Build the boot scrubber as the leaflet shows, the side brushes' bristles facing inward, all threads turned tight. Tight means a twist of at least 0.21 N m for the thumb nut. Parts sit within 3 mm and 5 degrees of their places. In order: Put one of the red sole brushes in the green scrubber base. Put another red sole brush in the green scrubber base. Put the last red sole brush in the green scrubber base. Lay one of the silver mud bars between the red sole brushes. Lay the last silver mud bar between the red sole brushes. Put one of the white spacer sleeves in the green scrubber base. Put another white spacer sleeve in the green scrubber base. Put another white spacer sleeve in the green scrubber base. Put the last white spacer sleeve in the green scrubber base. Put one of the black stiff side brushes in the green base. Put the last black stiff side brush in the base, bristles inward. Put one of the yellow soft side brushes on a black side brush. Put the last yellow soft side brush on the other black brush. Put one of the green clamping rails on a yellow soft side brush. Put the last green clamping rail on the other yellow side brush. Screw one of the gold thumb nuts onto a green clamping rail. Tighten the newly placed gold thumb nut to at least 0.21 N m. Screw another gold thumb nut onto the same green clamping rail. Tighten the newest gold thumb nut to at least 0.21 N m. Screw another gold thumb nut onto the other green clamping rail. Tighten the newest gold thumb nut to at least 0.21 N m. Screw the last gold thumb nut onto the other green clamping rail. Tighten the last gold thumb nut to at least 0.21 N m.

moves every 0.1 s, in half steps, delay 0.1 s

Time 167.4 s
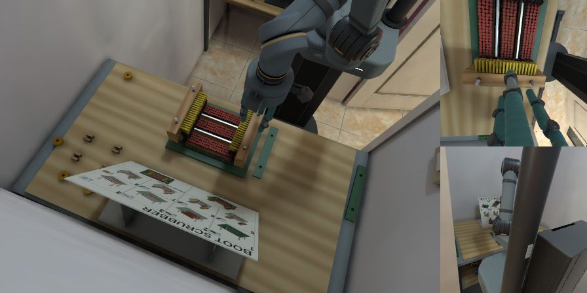C566 R533664343500600501447499585049e574567375

R526498493500464500500
R526498493498464499500
R523498493498464499500
R523500493498462499500
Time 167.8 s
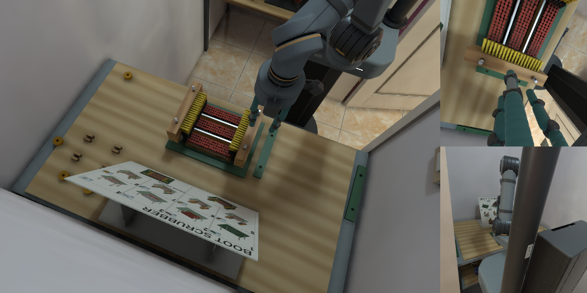C566 R538664341500600500425500566049e578566376

R523506493500462500500
R523524493500464500500
R523548493498466499500
R518576495498472499500e489514469
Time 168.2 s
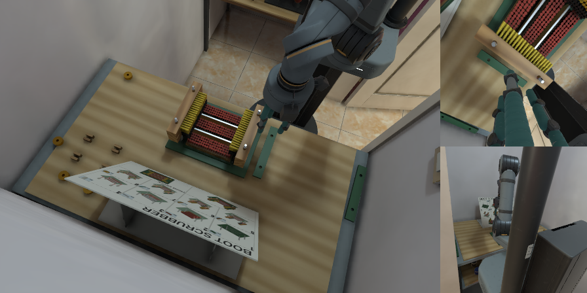C566 R543669340500600500411500546048e579566375

R512596496500482500500e477524459
R508598498500492500500e466530457
R503588499
R500564500
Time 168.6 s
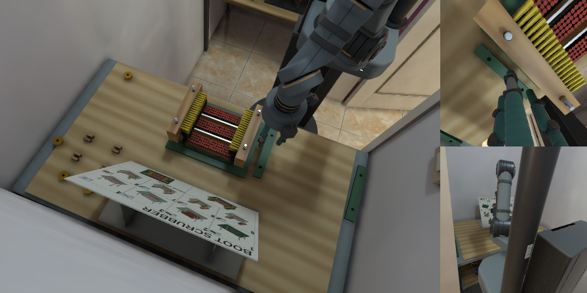C566 R545692339500600501407500538049e572572365

R502540501
R500516500
R500504500
hold
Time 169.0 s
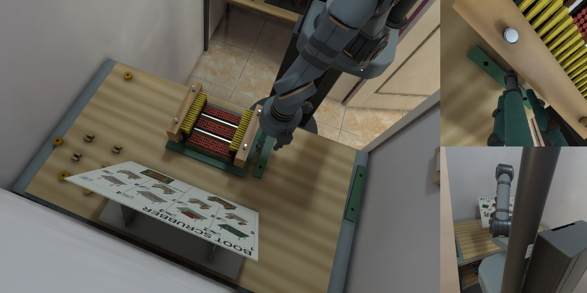C566 R544695339500600500408500538049e570574363

hold
R502504501500498500500
R501510503
R501514503
R501516503
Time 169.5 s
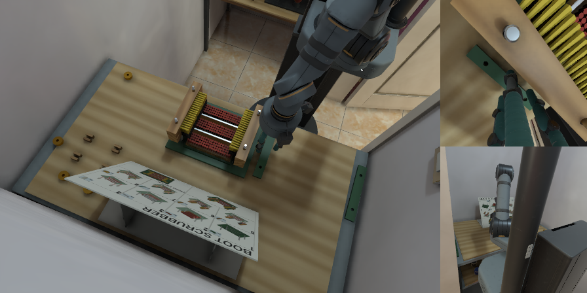C566 R545697340500600500407500537048e569575362

R502518501
R500518500
R500516500
R500514500
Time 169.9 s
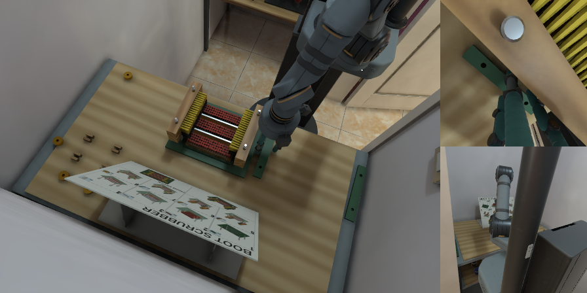C566 R545701340500600500407500537049e567577360

hold
hold
R500500500
R500500500500500500482
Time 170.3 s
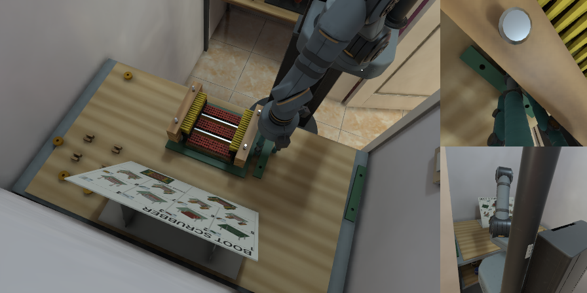C566 R545702340500600500407500537049e567578360

hold
hold
hold
hold
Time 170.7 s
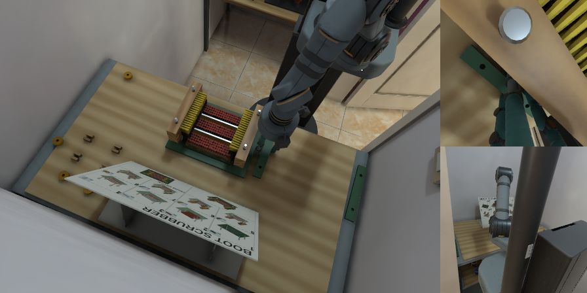C566 R545702340500600500407500537042e567578360

hold
hold
hold
hold
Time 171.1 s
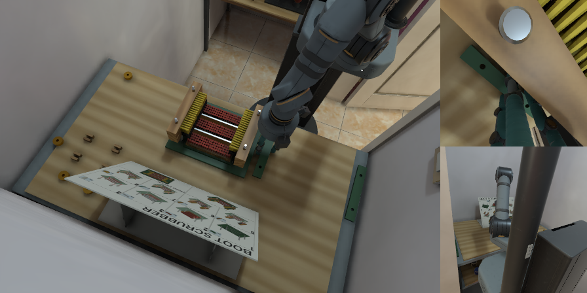C566 R545702340500600500407500537041e567578360

hold
R500488500
R500474500
R500450500
R500428500
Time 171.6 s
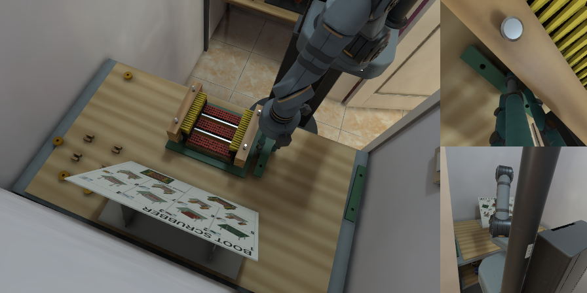C566 R545694340500600500407500537041e570574363

R499412502
R496404502
R486404503
R474408507
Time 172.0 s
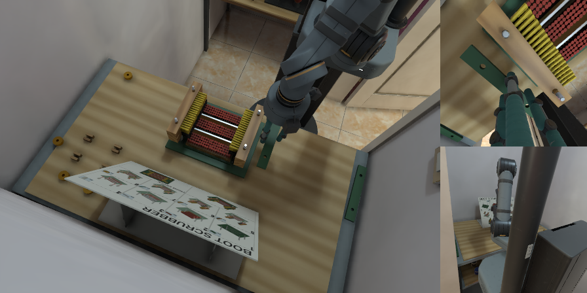C566 R543673340500600500407500537041e578567373

R450424511
R430442517502500501500
R424466518
R434488514
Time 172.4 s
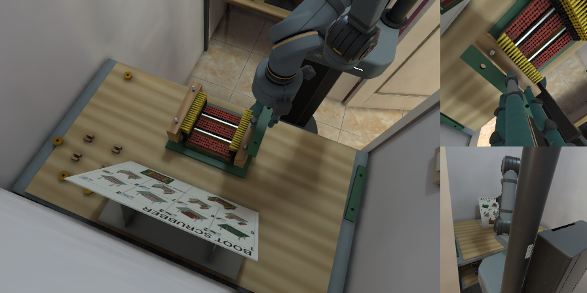C566 R531662343499600500407499537041e573566377

R461508508
R488518504
R502514501
R503504499
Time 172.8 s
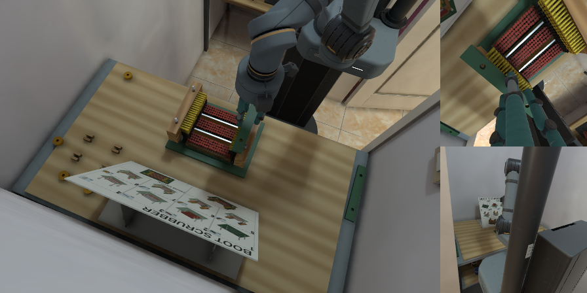C566 R526665344499600500407499537041e569567376

hold
hold
hold
R509500497
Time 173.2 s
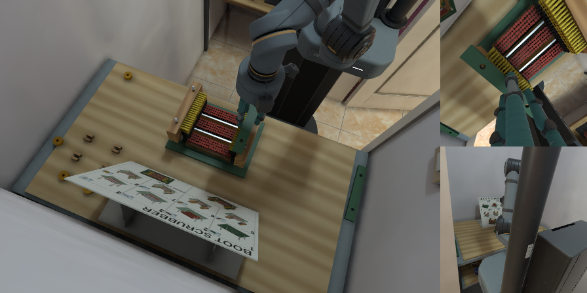C566 R526665344499600500407499537041e569567376

R518502495
R518502495
R512504496501500498500
R506504499
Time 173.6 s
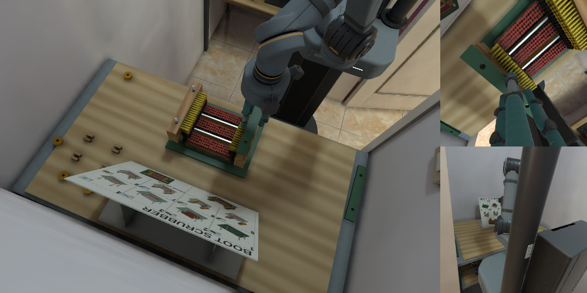C566 R529666343499600501407499537041e571567376

R501506498
R500510500
R502514501
R503516499
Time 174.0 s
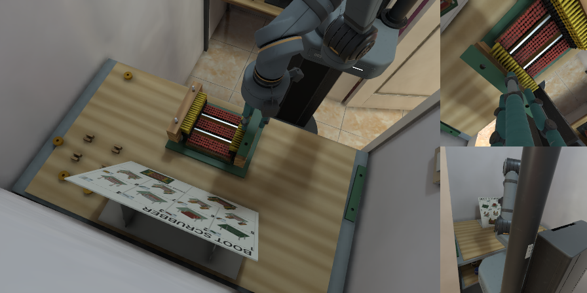C566 R529668343500600501407499537041e570567375

R504516498
R503512499
R503508499
R500506500
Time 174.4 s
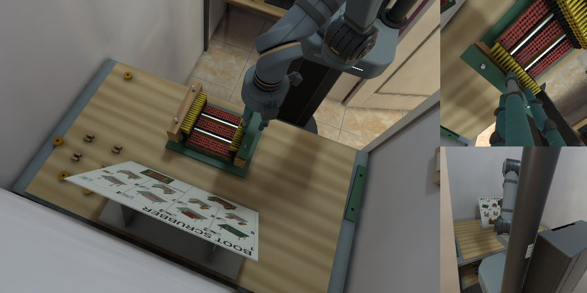C566 R529671343499600501407499537041e570568374

R497504501
R496502502
R493504503
R496506502
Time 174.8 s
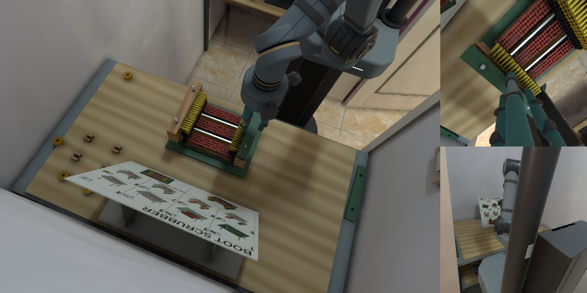C566 R529671343500600501407500537041e569568374

R501504498
R501504498499500502500
R502506501
hold
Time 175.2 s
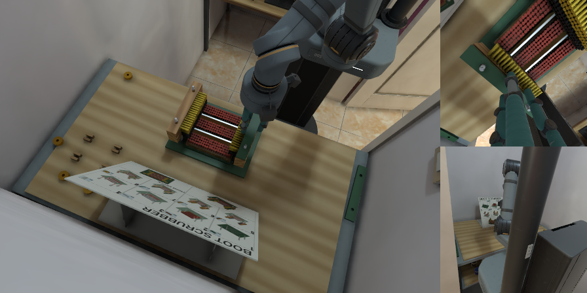C566 R529673343500600500407499537041e569568374

hold
hold
R499500497500500500515
hold
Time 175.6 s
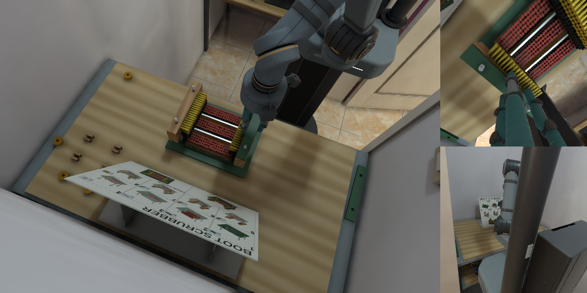C566 R529673343500600500407500537044e569568374

R500500500
hold
hold
hold
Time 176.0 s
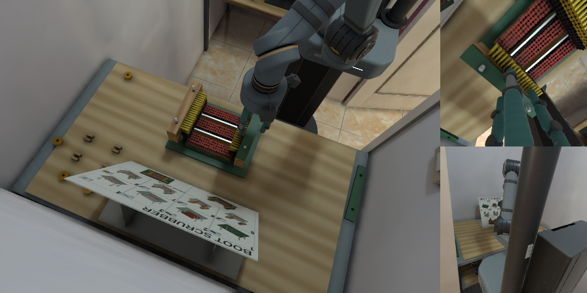C566 R529673343500600500407500537056e569568374

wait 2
R500486500
R501472498500502500500
R511460490500510500500
R521456482499518497460
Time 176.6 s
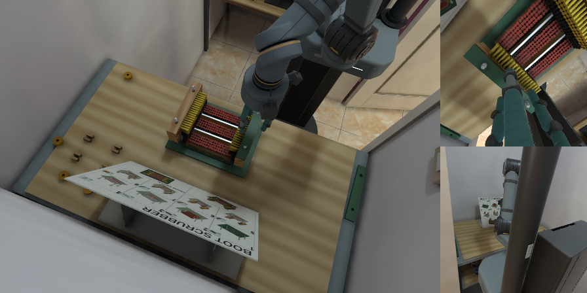C566 R530667342500600500408500540056e571567375

R533478471498528496460
R539506465498534496460
R541518462498538496500
R541518462498538496500
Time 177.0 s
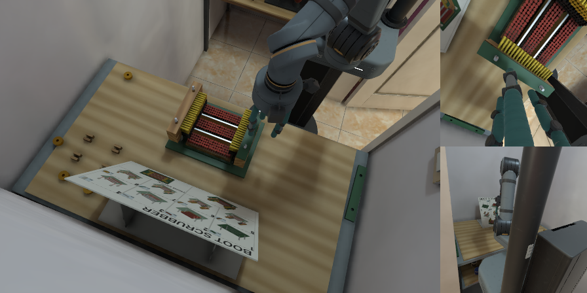C566 R538666335502600498421503561056e575567373

R540516464498536496500
R540516464498536496460
R540516464499538494463
R541516462497538493500
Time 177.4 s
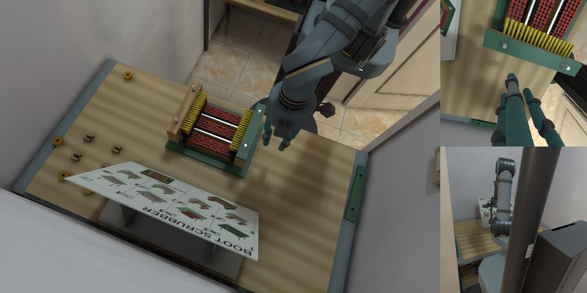C566 R547670327506600496442506581026e578569368

R540518464496536495500
R542516465499536494500
R542516465499536494500
R541516462499536494500
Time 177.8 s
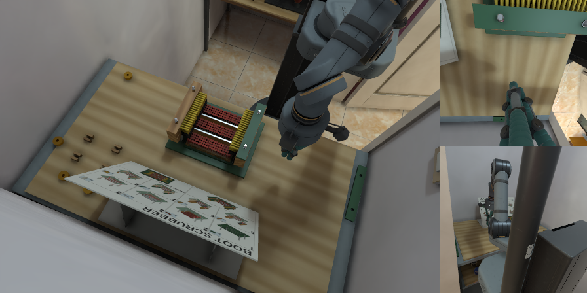C566 R556673319508599493467509594003e581571364

R540518464500538493500
R540516464500538493500
R540516464500536493500
R541516462499536494500
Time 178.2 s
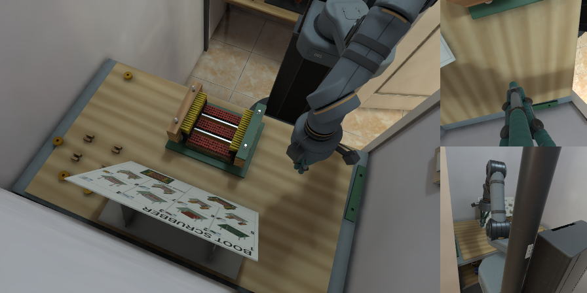C566 R566678310512599491499509600004e584573359

R541516462500536493500
R540516464500536493500
R540516464502536494500
R542516465503538492500
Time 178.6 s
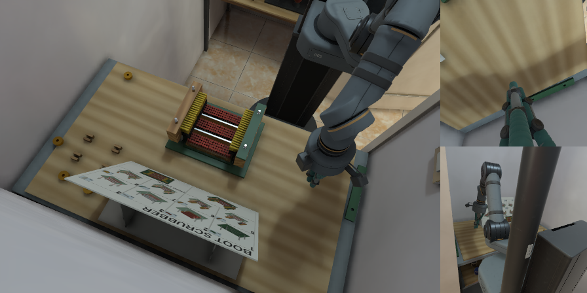C566 R574681303514598489524508597003e588576354

R541516462501536491500
R540518464501536491500
R540516464503536492500
R541516462503536492500
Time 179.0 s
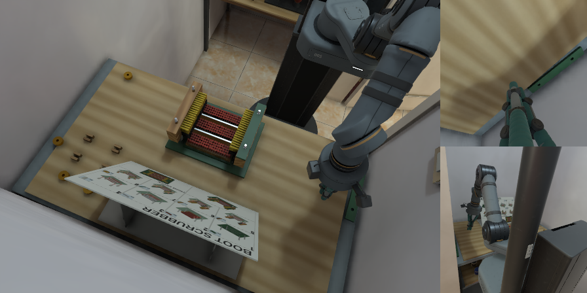C566 R585685294518597486553502585003e591580349

R540516464501536491500
R540516464501536491500
R540516464504536491500
R543516463504536491500
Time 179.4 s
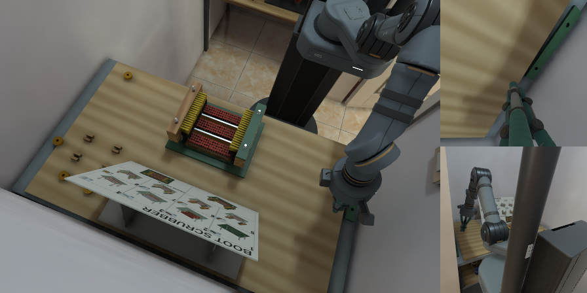C566 R594689286521597484574495567004e595584344

R540518464504536491500
R540518464504536491500
R535524468504532491500
R529532473503526492500
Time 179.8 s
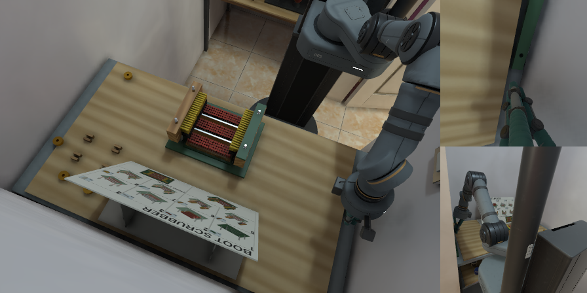C566 R601693279523596482587488548003e598589339

R518534483500516496500
R506530494
R500516500
R499506502
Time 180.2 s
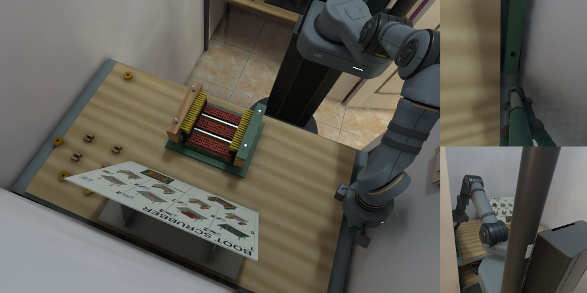C566 R604699277524595481590486541003e599593336

hold
hold
R502508501
R504516505
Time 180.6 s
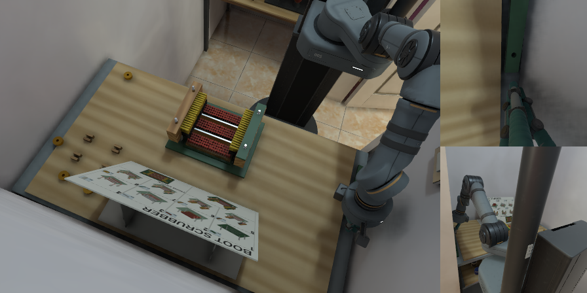C566 R604700277523595481590486541004e599594336

R504522505
R503520502
R506514506e509510504
R507508512e511500509
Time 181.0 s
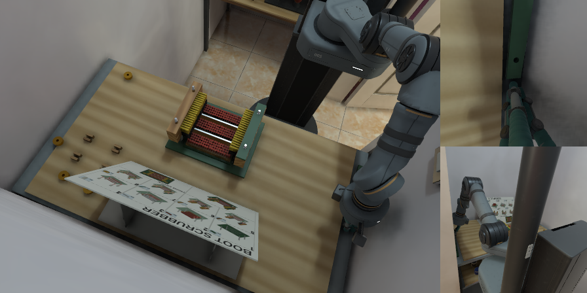C566 R604704278524595481590486541003e600596335

R507502519
R508500522
R512500529
R517500537
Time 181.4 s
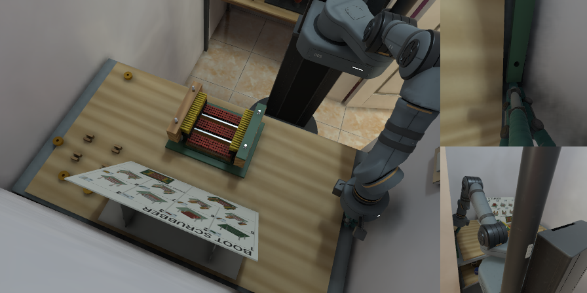C566 R606704283523595481590486541003e601593338

R516500539500500500500
R513500535
R509500523
R506500513
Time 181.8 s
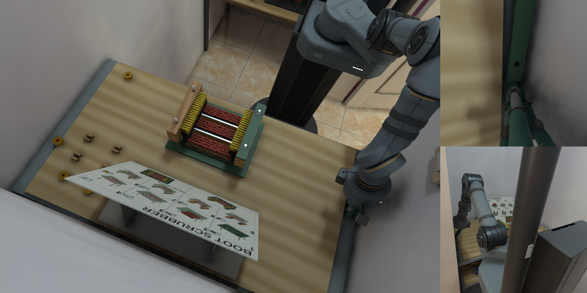C566 R609704290523595480590487541003e604590342

R507500512
R504500512
R502500511
R502500508
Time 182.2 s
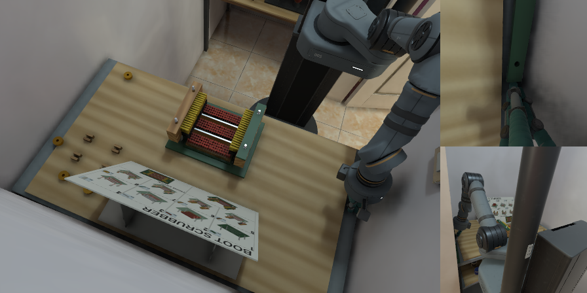C566 R610704292523595480590486541003e604589343

R502500504
hold
hold
R501502503
R502500504
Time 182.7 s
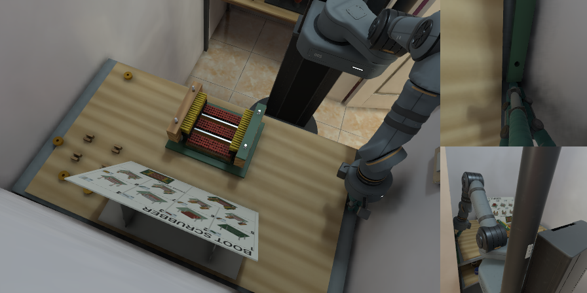C566 R610704293523595480590486541003e605589343

R502500504
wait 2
R502500504
R503500507
hold
